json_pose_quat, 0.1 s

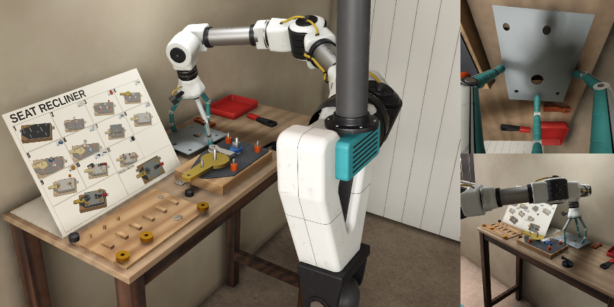R 667 -415 23, 0 -26 -97, 88 -46 12, 118, tips 0 -82 199, 64 53 200, -26 15 201. Base. Camera -307 791 708, 52 -73 -44, -81 -58 1
{"arm": {"position": [0.667, -0.415, 0.023], "rotation": [0.111, 0.852, 0.507, -0.064], "gripper": 0.118, "thumb": [0.000, -0.082, 0.199], "index": [0.064, 0.053, 0.200], "middle": [-0.026, 0.015, 0.201]}, "base": [0.000, 0.000, 0.000]}

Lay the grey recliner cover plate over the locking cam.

{"arm": {"position": [0.667, -0.414, 0.025], "rotation": [0.111, 0.852, 0.507, -0.061], "gripper": 0.103, "thumb": [-0.001, -0.047, 0.202], "index": [0.034, 0.003, 0.201], "middle": [-0.027, 0.015, 0.201]}}
